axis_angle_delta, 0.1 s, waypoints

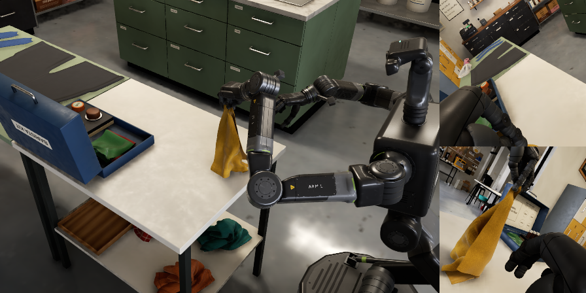R 495 -44 128, 27 51 -82, 61 57 56, 43, tips 15 18 124, 24 76 126, 6 76 125, -10 40 66, -21 39 59. L 593 137 251, 23 -15 -96, -94 21 -26, 0, tips 10 -55 119, 22 -43 123, 3 -67 126, -10 -43 56, -22 -42 51. Base. Camera 2 1226 1044, 40 -68 -61, -85 -52 3

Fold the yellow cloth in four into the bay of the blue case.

right position: 0.8 1.4 0.6; rotation: 0.74 0.13 -0.66 14.7; gripper: 4.3; thumb: 0.0 0.0 0.0; index: 0.0 0.0 0.0; ring: 0.0 0.1 -0.1; little: 0.0 -0.1 0.0
left position: 0.3 -0.5 1.8; rotation: 0.03 -0.03 1.00 7.1; thumb: 0.7 -0.9 -0.4; index: -0.2 0.5 -0.2; middle: 0.1 0.8 -0.3; ring: 0.0 0.0 0.0; little: 0.1 0.1 0.1
base: 0.0 0.0 0.0
